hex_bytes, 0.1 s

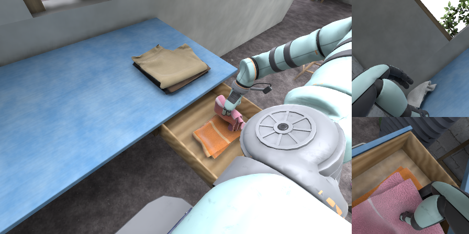R 274 535 429, 28 93 26, -68 38 -62, 5, tips 13 31 104, 18 48 104, 5 49 104. L -511 365 73, -26 81 53, 56 57 -60, 55, tips 12 -5 104, 18 -73 105, 4 -73 105. Base. Head -43 49. Camera 1357, 7 81 58, 100 -9 0

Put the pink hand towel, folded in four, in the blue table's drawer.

80386381D800800800FFF800800800800800800800800800800800800800800800531800800800800800800800800800800800800800800
